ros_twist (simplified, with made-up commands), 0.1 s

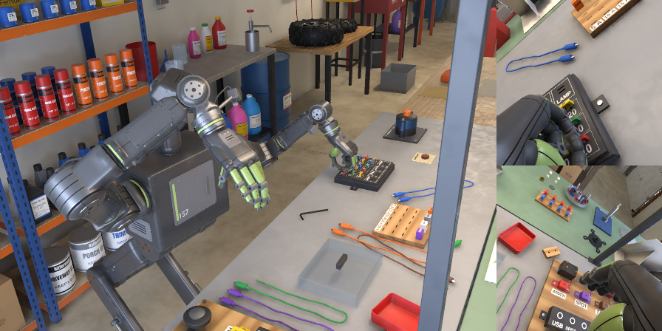R 418 -145 1185, 0 0 -100, 100 0 0, 96, tips 15 -12 123, 21 106 124, 4 106 125, -13 107 122, -28 104 102. L 244 551 893, -7 -2 -100, -98 -16 7, 0, tips 18 -38 105, 20 -49 103, 6 -44 67, -10 -41 60, -22 -40 54. Base. Camera 1031 -796 1676, -61 67 -44, 76 65 -5

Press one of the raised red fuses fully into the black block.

right_twist: {linear: {x: 0.000, y: 0.000, z: 0.000}, angular: {x: 0.00, y: 0.00, z: 0.00}}
right_gripper: {position: 0.096}
right_thumb: {thumb_x: 0.000, thumb_y: 0.000, thumb_z: 0.000}
right_index: {index_x: 0.000, index_y: 0.000, index_z: 0.000}
right_middle: {middle_x: 0.000, middle_y: 0.000, middle_z: 0.000}
right_ring: {ring_x: 0.000, ring_y: 0.000, ring_z: 0.000}
right_little: {little_x: 0.000, little_y: 0.000, little_z: 0.000}
left_twist: {linear: {x: 0.006, y: -0.008, z: 0.106}, angular: {x: 0.04, y: -0.05, z: 0.01}}
left_gripper: {position: 0.000}
left_thumb: {thumb_x: 0.000, thumb_y: 0.000, thumb_z: 0.000}
left_index: {index_x: 0.000, index_y: 0.000, index_z: 0.000}
left_middle: {middle_x: 0.000, middle_y: 0.000, middle_z: 0.000}
left_ring: {ring_x: 0.000, ring_y: 0.000, ring_z: 0.000}
left_little: {little_x: 0.000, little_y: 0.000, little_z: 0.000}
cmd_vel: {linear: {x: 0.000, y: 0.000}, angular: {z: 0.00}}
